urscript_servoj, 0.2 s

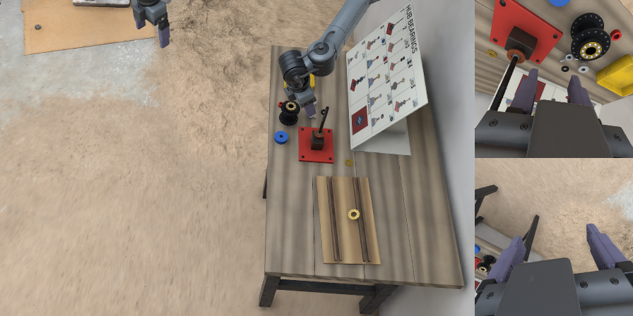R joints 29 -8 -14 65 2 -95 15, 579 -93 1096, 0 0 -100, 0 -100 0, 94. L joints 2 7 8 76 -42 -99 7, 349 332 950, -33 16 -93, -44 -90 0, 47. Torso joints 736. Base. Camera 1227 813 2153, -41 -35 -84, -70 72 5
servoj([0.5098, -0.1380, -0.2483, 1.1395, 0.0296, -1.6657, 0.2540]) # right
rq_move(0) # right
servoj([0.0430, 0.1209, 0.1391, 1.3206, -0.7394, -1.7243, 0.1285]) # left
rq_move(128) # left
set_torso([0.736])
set_base([0.000, 0.000, 0.0000])

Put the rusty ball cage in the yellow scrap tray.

servoj([0.0728, 0.2297, -0.0431, 1.2878, -0.8433, -1.7212, 0.0189]) # left
set_base([0.000, 0.000, 0.0001])
